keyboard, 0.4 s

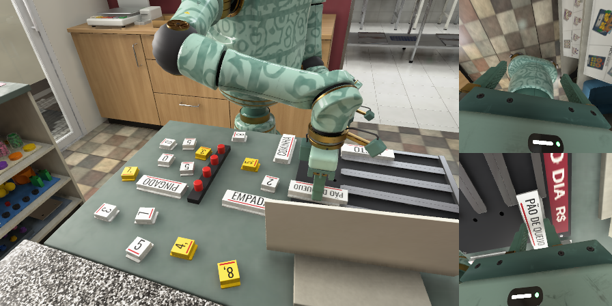R 166 417 435, 1 100 0, -33 0 -94, 33. L 352 578 833, 0 100 0, -71 0 -71, 110. Base. Camera 1312, -3 58 81, 100 6 0

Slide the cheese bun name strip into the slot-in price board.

R> d64 s23 x10
